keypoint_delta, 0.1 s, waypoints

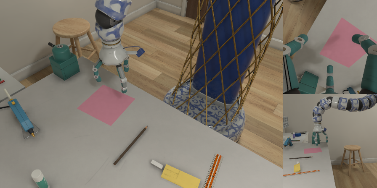R -87 547 647, 3 100 5, -52 5 -85, 108, tips 0 -62 147, 54 31 147, -54 31 147. Camera 618, 0 69 72, 100 -1 0

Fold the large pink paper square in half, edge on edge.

R500520500502500504497500496t500500500i500500500m500500500
